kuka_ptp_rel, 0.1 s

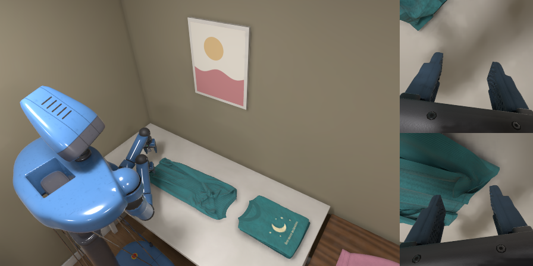R joints -50 18 102 -2 -97 4, 428 185 897, 28 28 -92, -70 71 0, 59. L joints 10 23 98 -7 -111 31, 573 331 898, 15 14 -98, -70 71 0, 60. Torso joints 639. Base. Camera -232 -1013 2286, 54 55 -64, 66 -75 -8

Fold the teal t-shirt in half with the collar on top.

L: PTP_REL {A1 0.03, A2 -0.03, A3 0.06, A4 0.02, A5 -0.02, A6 -0.02}
SET_base({forward -7.3, left 14.4, turn_left -1.80})
